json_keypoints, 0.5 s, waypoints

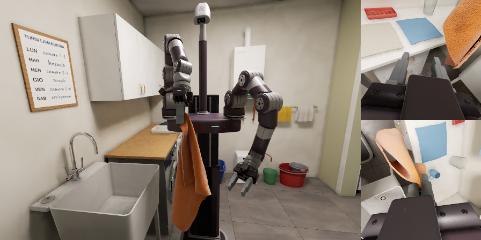R 446 -75 1358, 41 -1 -91, 91 -3 41, 7. L 410 148 1059, 76 -54 -36, -58 -82 0, 48. Base. Camera 1044 26 1484, -97 -16 -19, -16 99 -3
{"right": {"points": [396.7, -73.4, 1467.8, 433.5, -74.3, 1352.8, 458.2, -75.0, 1363.9]}, "left": {"points": [318.1, 212.5, 1101.6, 390.0, 120.2, 1058.6, 429.2, 175.4, 1058.7]}, "base": [0.0, 0.0, 0.000]}

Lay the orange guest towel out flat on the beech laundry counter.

{"right": {"points": [396.8, -72.9, 1468.0, 434.5, -73.8, 1353.4, 457.3, -74.5, 1363.6]}, "left": {"points": [320.3, 237.3, 1036.1, 373.7, 127.1, 1010.6, 426.0, 174.7, 1012.3]}}
